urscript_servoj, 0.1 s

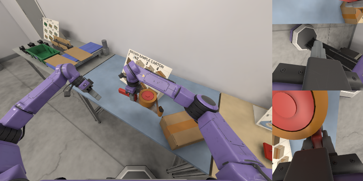R joints 75 9 108 77 27 127 -45, 526 18 178, -1 0 -100, -89 46 0, 26. L joints 60 56 126 89 76 113 137, 500 227 205, -21 -61 -76, -52 -59 61, 0. Torso joints 839. Base. Head 0 49. Camera 130 1 692, 66 0 -75, 0 -100 0
servoj([1.3129, 0.1612, 1.8887, 1.3418, 0.4669, 2.2208, -0.7776]) # right
rq_move(184) # right
servoj([1.0437, 0.9860, 2.1979, 1.5616, 1.3265, 1.9780, 2.3885]) # left
rq_move(255) # left
set_torso([0.839])
set_base([0.000, 0.000, 0.0000])
set_head([0.0015, 0.8491])

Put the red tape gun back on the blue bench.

servoj([1.3192, 0.1664, 1.8842, 1.3494, 0.4673, 2.2304, -0.7788]) # right
rq_move(254) # right
servoj([1.0425, 0.9879, 2.1996, 1.5697, 1.3264, 1.9760, 2.3949]) # left
set_base([0.008, 0.000, 0.0564])
